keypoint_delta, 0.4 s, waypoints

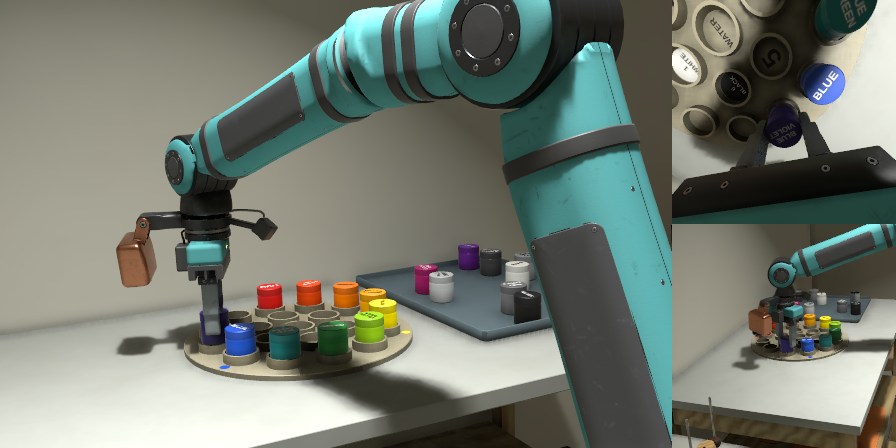R -187 312 1048, 0 100 0, 5 0 -100, 40. Camera 362, -1 17 99, 100 5 0

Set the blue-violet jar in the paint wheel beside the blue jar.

R500510500500500494500500506
